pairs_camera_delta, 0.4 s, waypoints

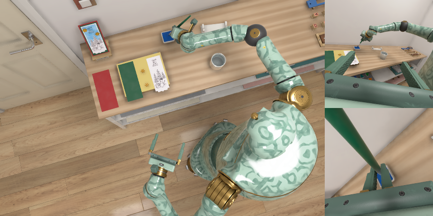R 75 -418 1440, -24 -56 79, 92 14 38, 11. L 32 143 1190, 32 -92 22, 95 30 -11, 110. Base. Camera 1471, -1 -16 -99

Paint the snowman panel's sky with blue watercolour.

R: position x=-7 y=+1 z=+3 rotation rx=-0.2 ry=+0.5 rz=-0.1 grip=-11 | L: position x=+0 y=+0 z=+0 | base forward=+0 left=+0 turn_left=+0.0
